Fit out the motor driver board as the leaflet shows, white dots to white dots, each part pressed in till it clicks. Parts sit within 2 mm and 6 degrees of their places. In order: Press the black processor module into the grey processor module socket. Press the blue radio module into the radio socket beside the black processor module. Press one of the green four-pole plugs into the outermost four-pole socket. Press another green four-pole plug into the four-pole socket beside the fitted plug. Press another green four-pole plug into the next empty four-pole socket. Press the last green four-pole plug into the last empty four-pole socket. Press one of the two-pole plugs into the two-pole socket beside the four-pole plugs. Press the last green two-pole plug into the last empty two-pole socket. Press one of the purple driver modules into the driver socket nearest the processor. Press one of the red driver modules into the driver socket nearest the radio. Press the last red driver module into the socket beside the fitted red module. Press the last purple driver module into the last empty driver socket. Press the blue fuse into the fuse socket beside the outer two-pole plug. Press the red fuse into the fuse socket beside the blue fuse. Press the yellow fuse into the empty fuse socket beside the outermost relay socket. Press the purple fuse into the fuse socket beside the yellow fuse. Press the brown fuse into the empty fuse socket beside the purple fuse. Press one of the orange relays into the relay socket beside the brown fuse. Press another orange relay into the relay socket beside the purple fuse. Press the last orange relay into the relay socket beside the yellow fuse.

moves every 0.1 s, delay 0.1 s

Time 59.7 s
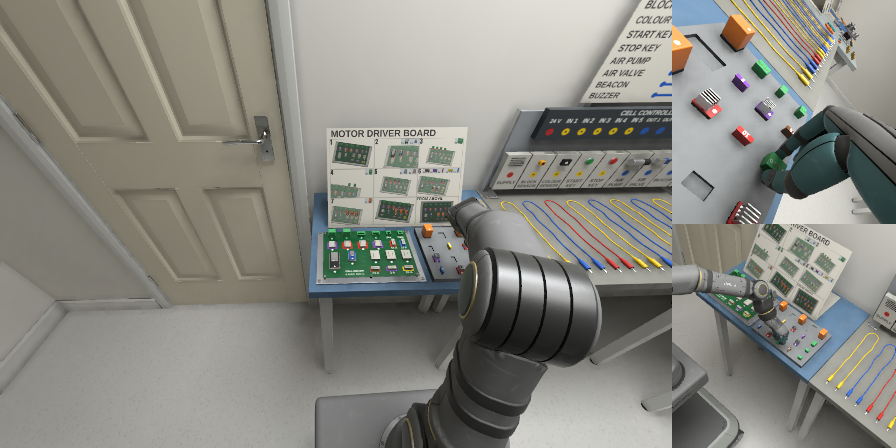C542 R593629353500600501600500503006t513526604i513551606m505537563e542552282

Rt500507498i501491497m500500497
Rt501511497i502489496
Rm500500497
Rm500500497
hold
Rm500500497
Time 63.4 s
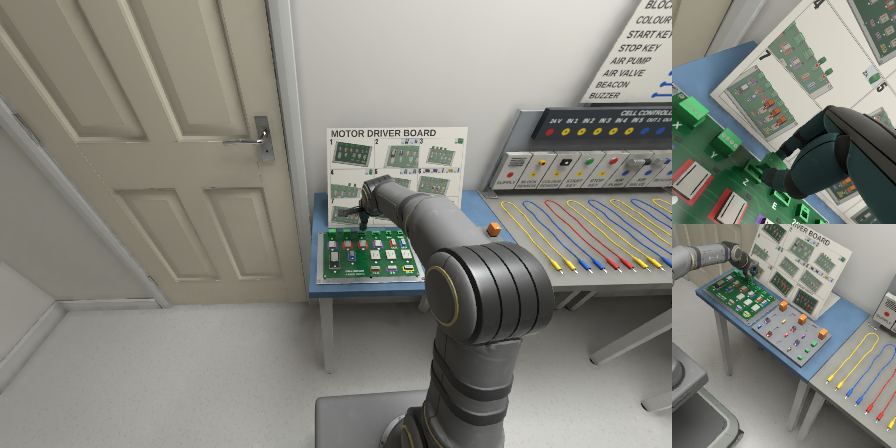C542 R519624387500600501497499600005t514527604i513549605m505538552e536553286

R500504500
hold
hold
hold
R501501501497497499500
R501503502494494498500
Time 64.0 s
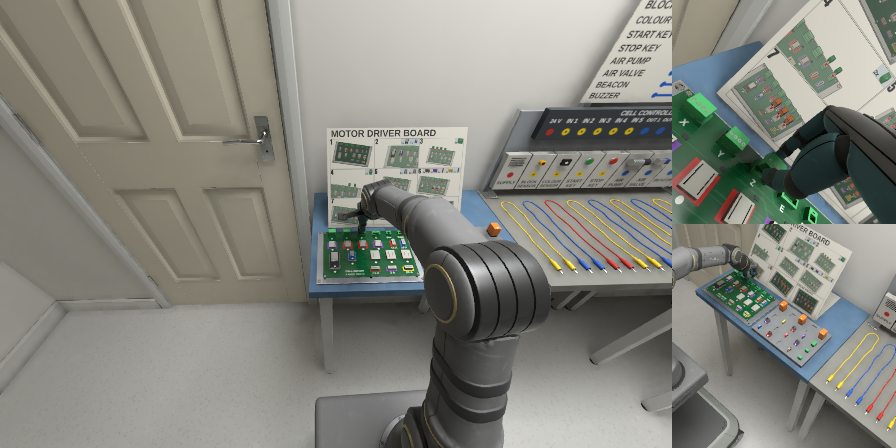C542 R518625387500600501497499600005t514527604i513549605m505538552e536553287

R501505502494494498500
R500505501
R501503500
R501502500499500500500
hold
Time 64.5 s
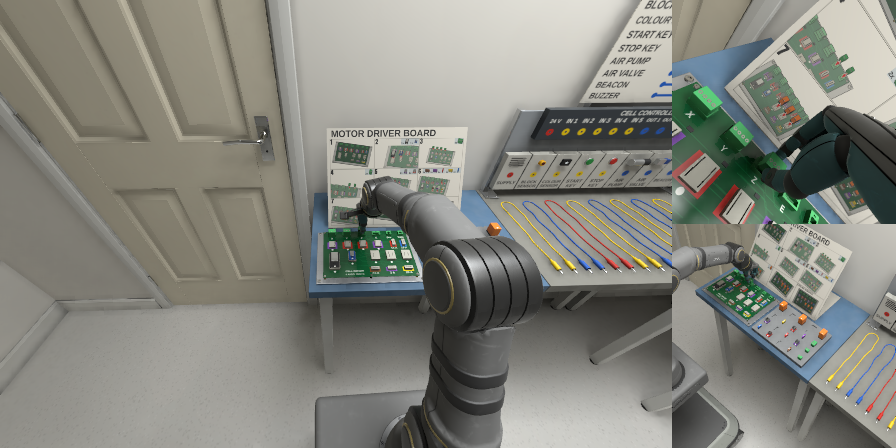C542 R517627383502600496492504600005t514527604i513549605m505538552e534556286

hold
hold
R500505501t501519493i504481492m500499502
R500509501t503530485i507470483
R500512500t504535481i508466478m500500501
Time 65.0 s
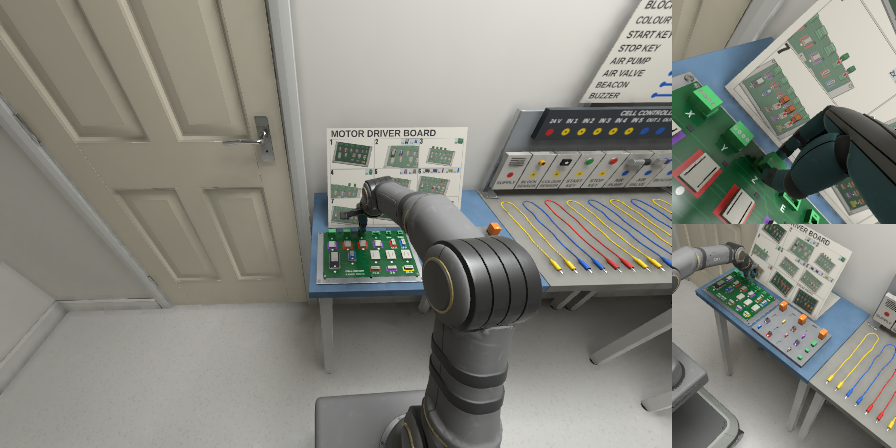C542 R517627383502600495492505600004t514527604i513549605m505538553e534556286

R501512500t504535480i508466477
R501511500
Rm500500499
Rt504534481
hold
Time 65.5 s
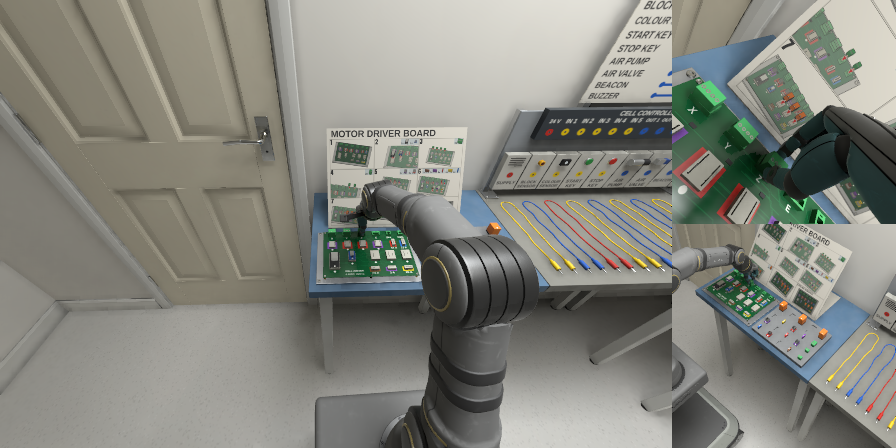C542 R517629384502600496492504600003t514528603i513548605m505538553e534556287

hold
R501504500
R501501500t503527487i506473485
R501500501t501510497i502490496
Rt500499500i500501500
Rt500499500i500501500
R500500500t500499500i500501500
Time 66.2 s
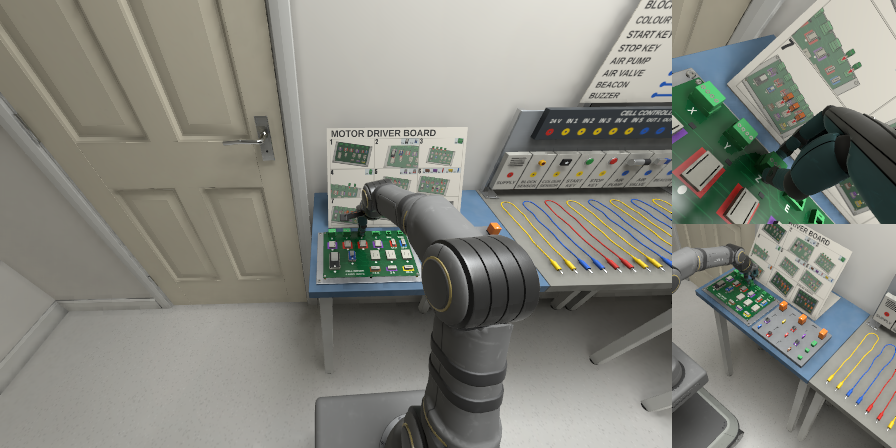C542 R517629383502600495492505600005t514526604i513550605m505538553e534556287

Rt500498500i500502500
Rt500496500i500505500m500500501
Rt499495500i499506499m500500502
Rt499498501i499505500m500499506
R501497500i499502500m500499504
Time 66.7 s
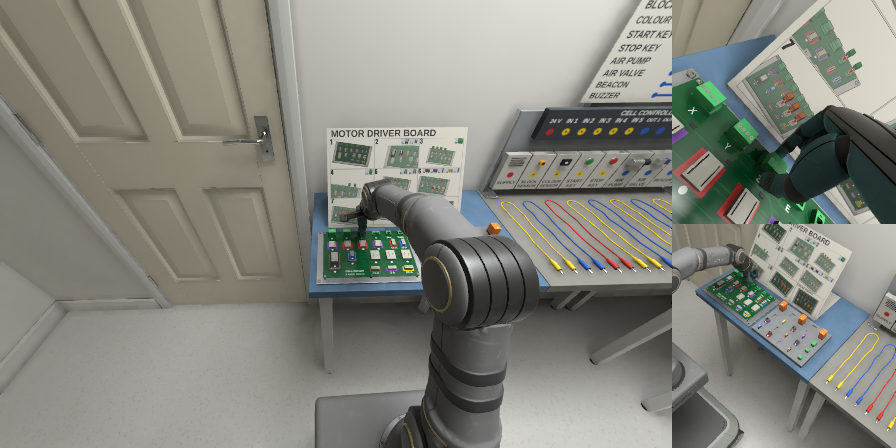C542 R518628387502600495491505599013t513521604i513555605m505538554e536555290

R501492500m500499506
R505485500500503500500t500501500
R512479499500508500500m500500504
R523476498501515500500
R535477496501519499500
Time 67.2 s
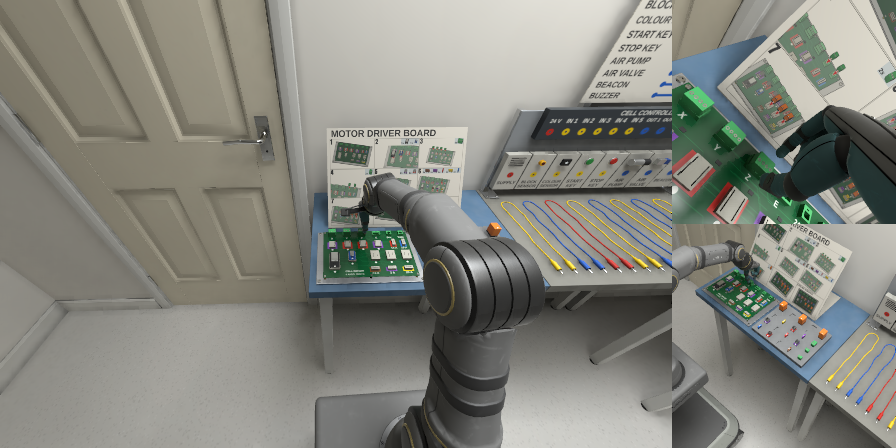C542 R521623387502600495496505600012t513522605i512557605m506536561e536554289

R545480494501523499500
R551484494500524499500
R553488493500524500500
R554490494501524500500
R554493493501524499500
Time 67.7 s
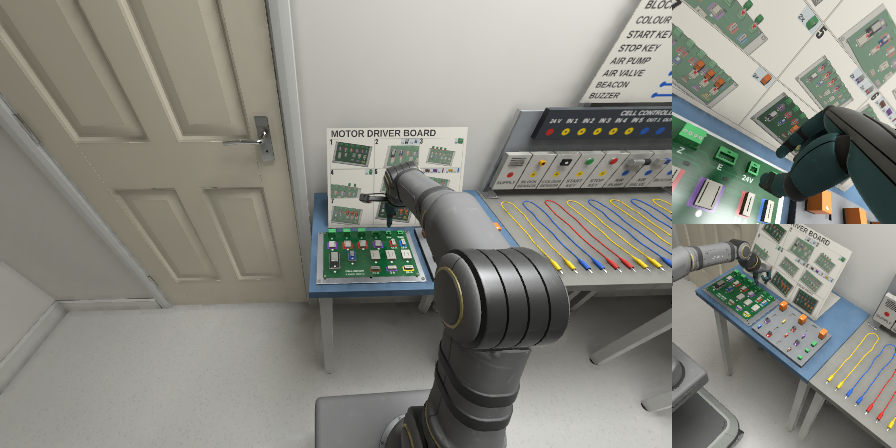C542 R542615384500600496532504595012t513522605i512557605m506536562e538552283

R555494493501525499500
R555495493501525499500
R555496494501525499500
R555498494500524499500
R555499494500524499500
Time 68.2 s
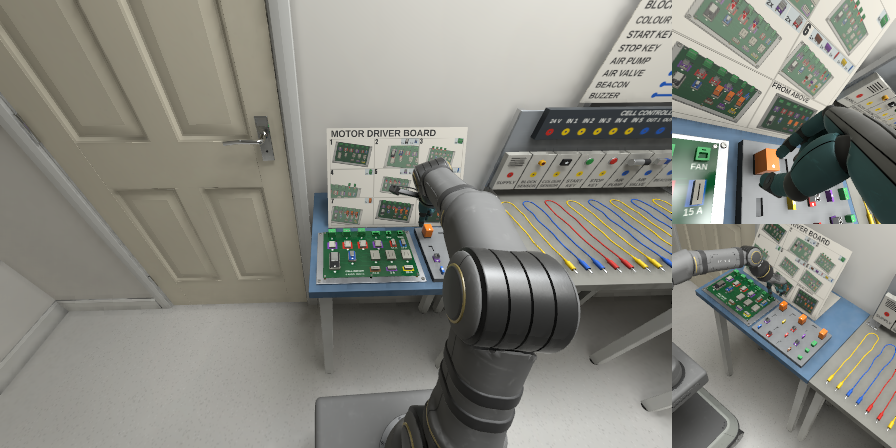C542 R562613382500600497561502579012t513522605i512557605m506536562e539552283

R555500493501524499500
R555501493501524499500
R554502493501524499500e511507515
R554502493501524500500
R555503493501525499500
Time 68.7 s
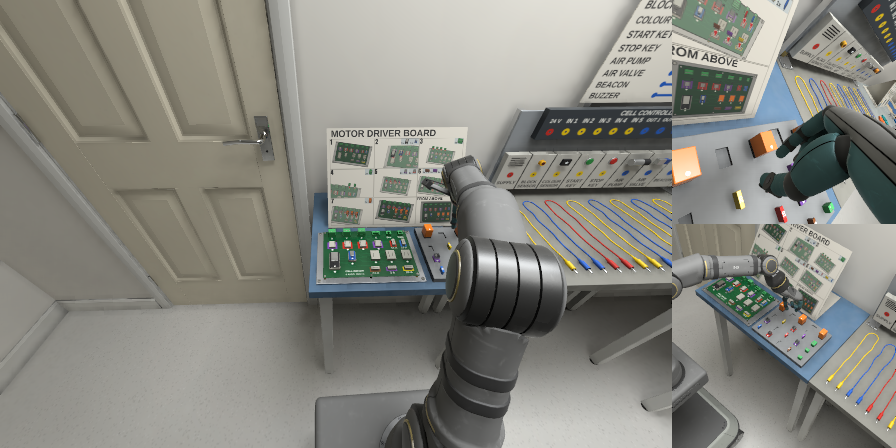C542 R585614379500600498584501554012t513522605i512557605m506536562e542554289

R554505493501525499500
R554507494501524499500
R554509494501524499500
R549512494501523499500
R541515495500520499500
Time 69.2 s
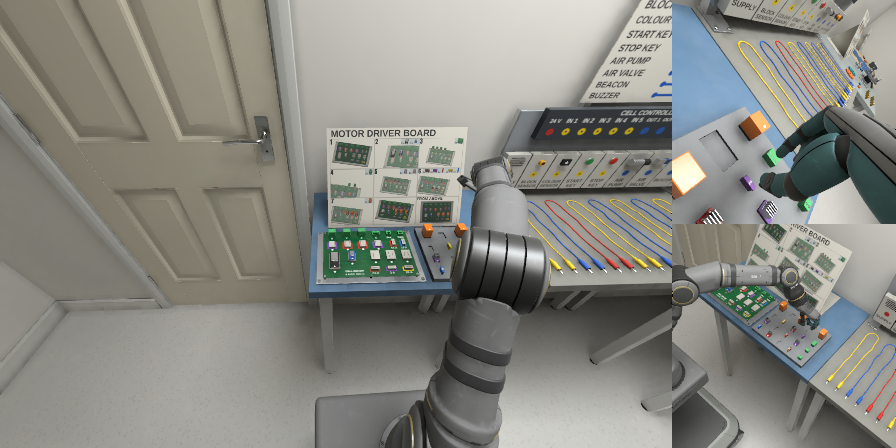C542 R608616376500600500598500521012t513522605i512557605m506536562e547560298

R529517496500515500500
R516517498500509500500
R507514499
hold
hold
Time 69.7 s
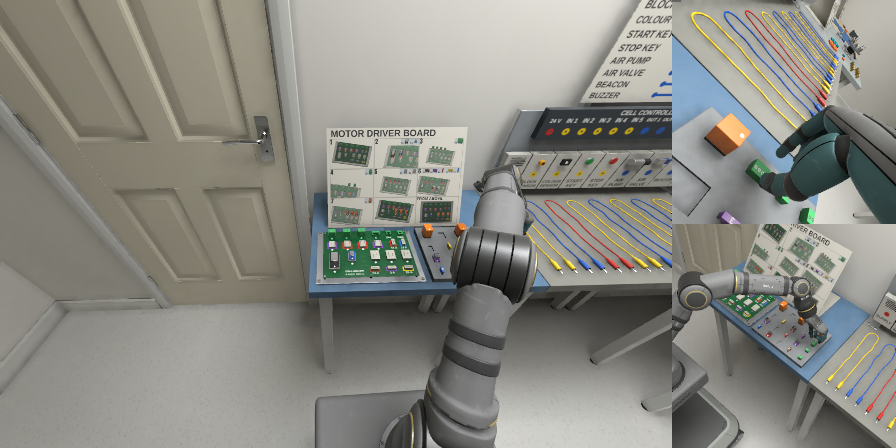C542 R618623375500600500600500504012t513522605i512557605m506536562e551566304

hold
hold
R500505500
R500511500
R500515500
R500515500
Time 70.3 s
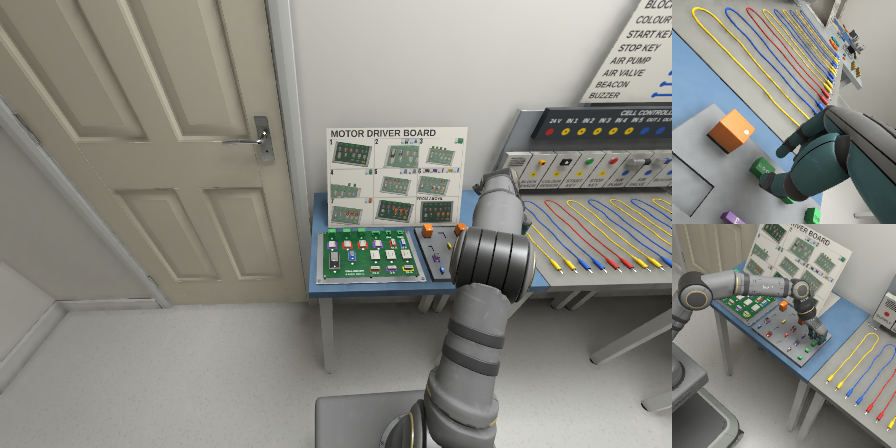C542 R618625375500600500600500504012t513522605i512557605m506536562e551566305

R500511500
R500508500
hold
hold
hold
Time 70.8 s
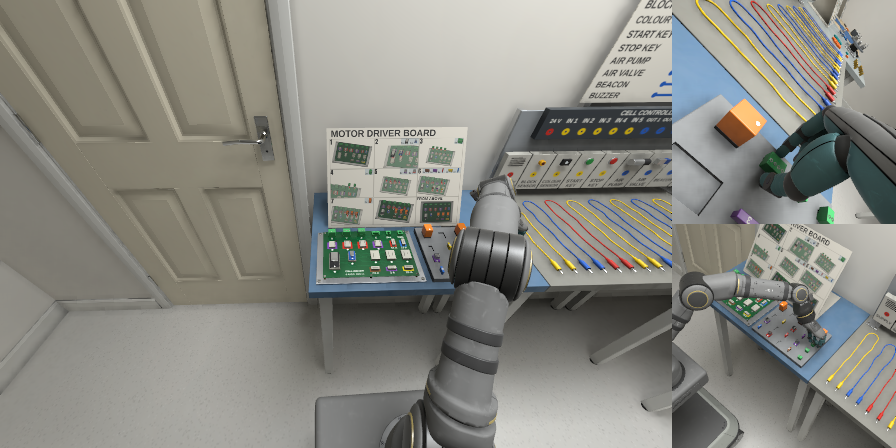C542 R618629375500600500600500504012t513522605i512557605m506536562e551567306

Rt500503500i500497500
Rt500505500i501495500
hold
Rt500505500i501495500
Rt500505500i500495500m500500501
Rt500501500i500499500
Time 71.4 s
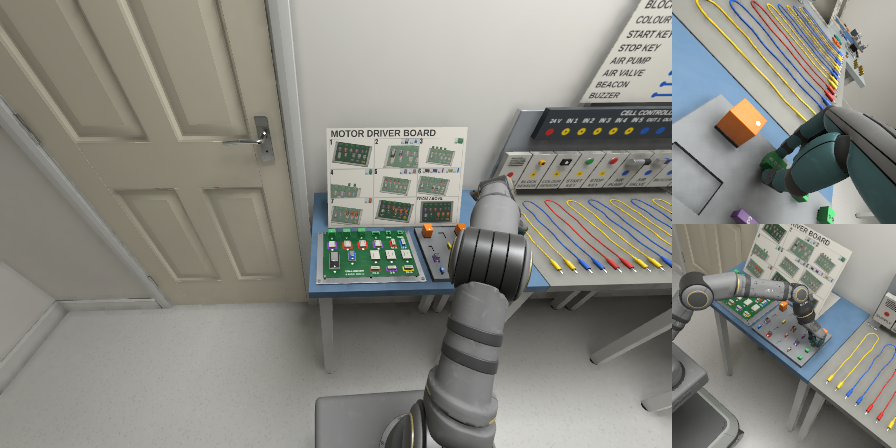C542 R618629375500600500600500504005t513527605i513552606m506536562e551567306

Rt500505498i500495498m500500499
Rt501509497i502491497m500500497
Rt501511496i502490496
Rm500500497
Rt501511497i501490497m500500497
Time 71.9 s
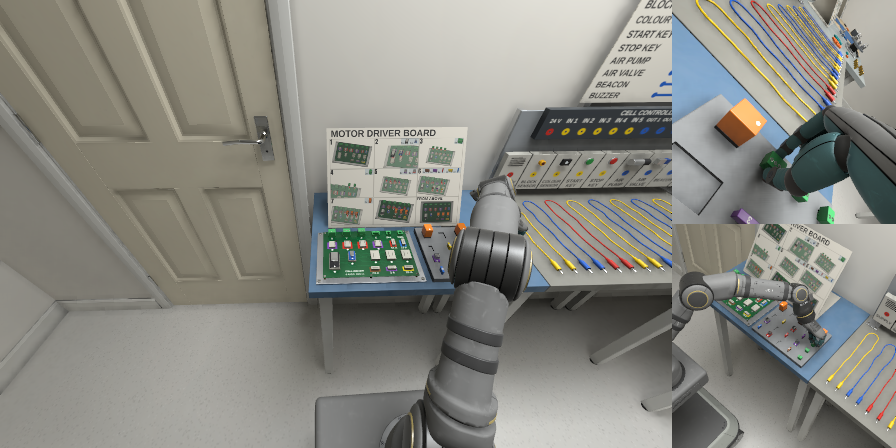C542 R618629375500600500600500504003t513528604i514551605m506536560e551567306

hold
Rm500500497
hold
hold
R500495500i502489496m500500498
R499489500
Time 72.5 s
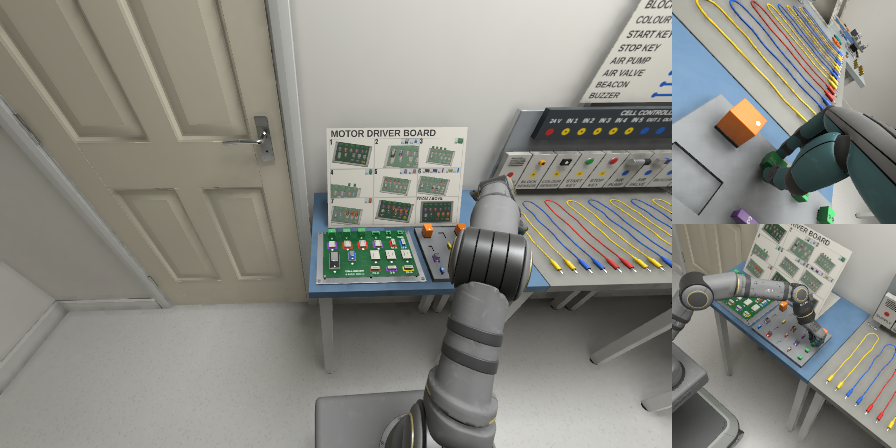C542 R618629375500600500600500504003t513528604i513551605m506537556e551567306

R494482501500496500500
R487477502500490500500m500501498
R475477504500484499500
R465480505500480499500
R457484506500478500500
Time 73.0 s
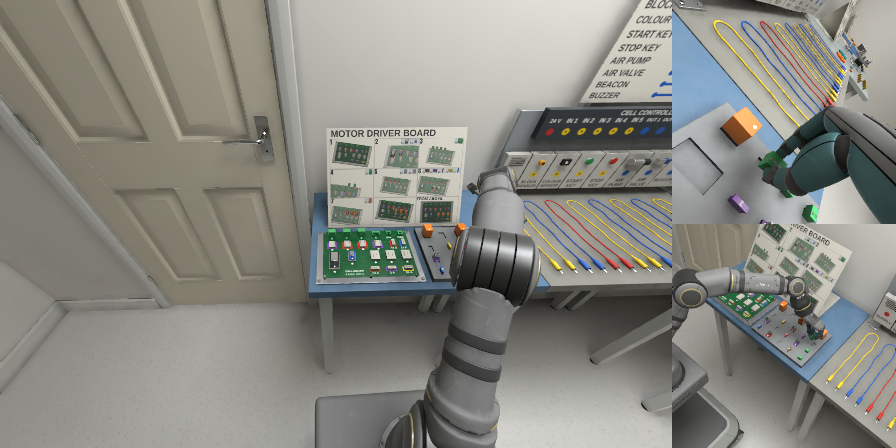C542 R611621376501600500598499519004t513528605i513551605m506538553e548562300

R454487506500476500500
R452491506500476500500
R452493506500476500500
R452495507500476500500
R452495507500476501500
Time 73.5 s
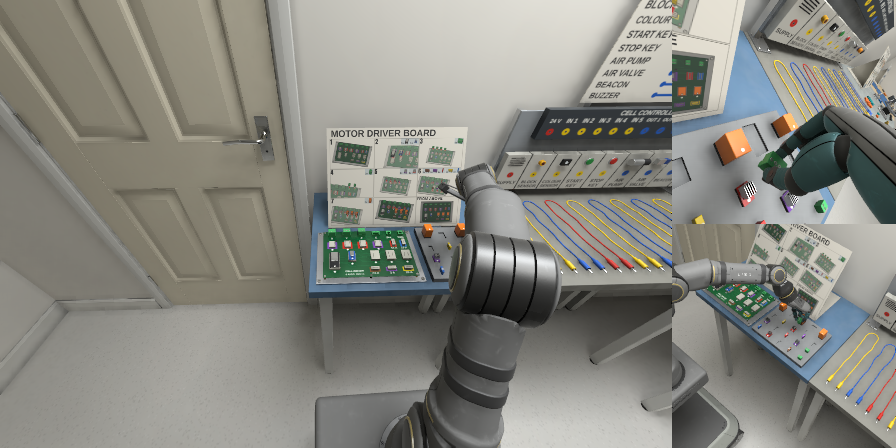C542 R593617378501600500588499548004t513528605i513551605m506538553e544556292

R452496507500476501500
R452497507500477500500
R452499507500477500500
R451500507500476500500
R451501507499476500500
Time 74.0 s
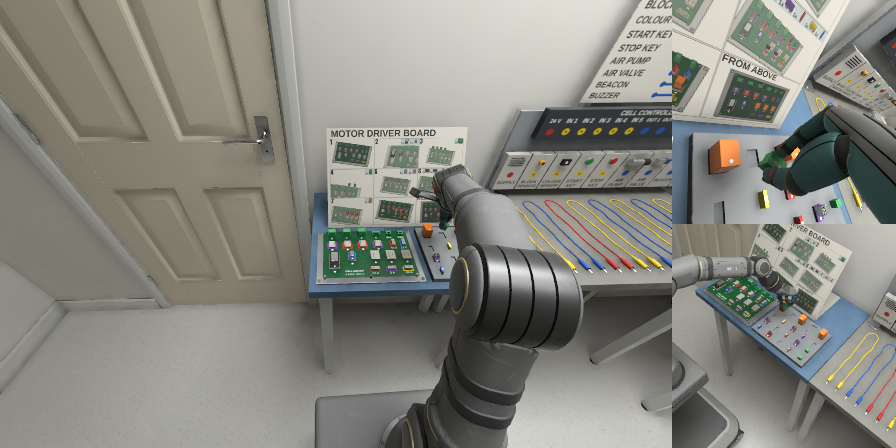C542 R573616381501600501566499575004t513528605i513551605m506538553e541553285

R452501507500476500500
R452501507500476500500
R452502507500476501500
R452504507500476501500
R453506507500477500500
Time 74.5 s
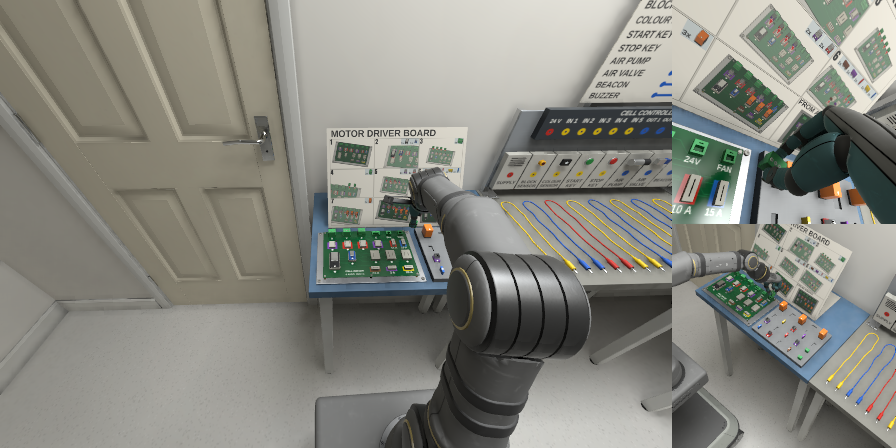C542 R552617384501600501537499593004t513528605i513551605m506538553e539552282

R453507507500477500500
R454509506500477500500
R460512506500479501500
R468515504500482501500
R480516503500487500500
